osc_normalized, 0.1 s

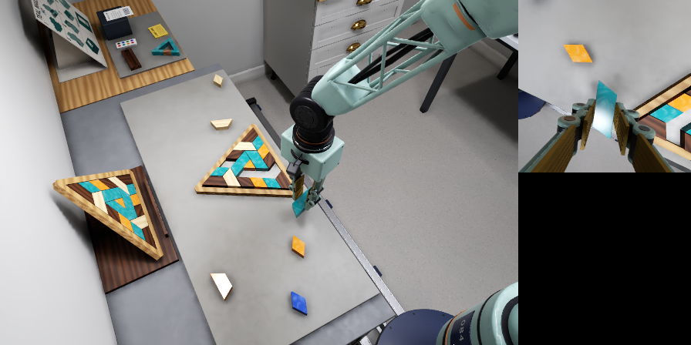R 634 -173 99, -1 1 -100, 89 -45 -2, 32. Base. Camera 582 345 926, 19 -55 -81, -95 -31 -1

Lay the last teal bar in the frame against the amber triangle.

[0.103, -0.044, 0.011, 0.003, 0.000, -0.117, 0.75, 0.000, 0.000, 0.000]
